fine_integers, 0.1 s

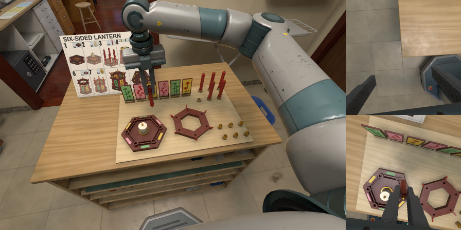R 589 -42 185, 0 -1 -100, 0 -100 1, 16. L 409 443 229, 0 0 -100, 0 -100 0, 128. Base. Head -14 50. Camera 129 -17 582, 62 -16 -77, -25 -97 0
58919,-4184,18526,31321,-1,-9,1559,40916,44331,22863,31409,16,-33,12800,0,0,0,-2495,8786

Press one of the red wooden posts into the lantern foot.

56027,2202,17984,31399,13,7,0,40915,44323,22836,31409,17,-12,12800,-2,12,3,-2492,8786
